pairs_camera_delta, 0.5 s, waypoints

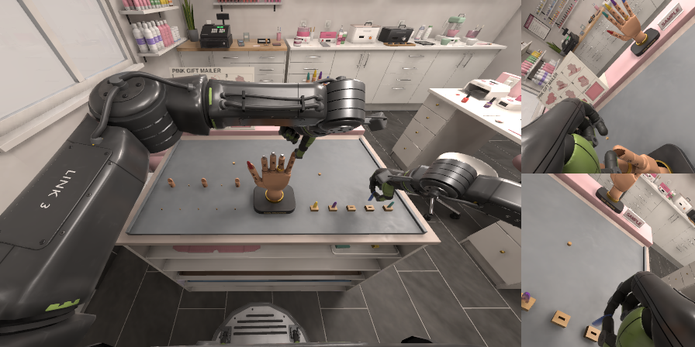R 367 69 564, -1 69 72, 9 -72 69, 0, tips 17 39 106, 19 52 109, 7 45 62, -10 42 56, -22 42 51. L 92 -69 485, -20 60 78, 7 80 -60, 12, tips 17 -28 106, 17 -66 108, 6 -44 70, -10 -41 62, -21 -39 56. Base. Head -1 46. Camera 544, 0 -70 -72

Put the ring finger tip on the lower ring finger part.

R: position x=-104 y=-58 z=-41 rotation rx=+2.0 ry=-1.7 rz=+2.9 thumb thumb_x=+3 thumb_y=+18 thumb_z=-11 index index_x=+4 index_y=-17 index_z=-14 middle middle_x=+0 middle_y=+0 middle_z=+0 ring ring_x=+0 ring_y=+0 ring_z=+0 little little_x=+1 little_y=+0 little_z=+0 | L: position x=-87 y=-38 z=+9 rotation rx=+2.1 ry=+6.4 rz=-0.7 grip=-1 thumb thumb_x=+0 thumb_y=+0 thumb_z=+0 index index_x=+0 index_y=+1 index_z=+0 middle middle_x=+0 middle_y=+0 middle_z=+3 ring ring_x=+0 ring_y=+0 ring_z=+3 little little_x=+0 little_y=+0 little_z=+3 | base forward=+0 left=+0 turn_left=+0.0 | head pan=-0.2 tilt=+0.0
